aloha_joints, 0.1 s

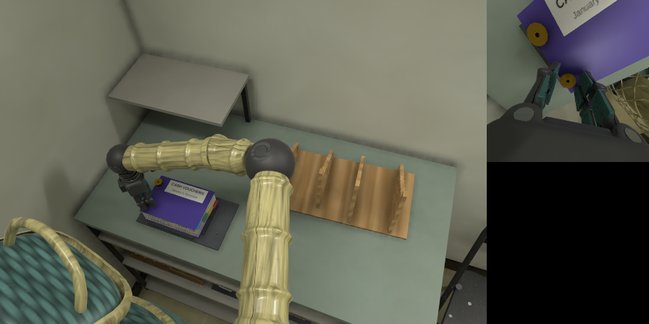R joints 95 -13 73 87 -84 -72 145, 540 390 106, 0 1 -100, -73 -68 -1, 38. Torso joints 721. Base. Camera 91 -293 1213, 51 31 -80, 39 -92 -11
[1.659, -0.226, 1.271, 1.515, -1.465, -1.250, 2.534, 0.34, 0.721, 0.000, 0.000, 0.000]

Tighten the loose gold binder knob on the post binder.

[1.658, -0.224, 1.276, 1.518, -1.466, -1.255, 2.352, 0.34, 0.719, 0.000, 0.000, 0.000]
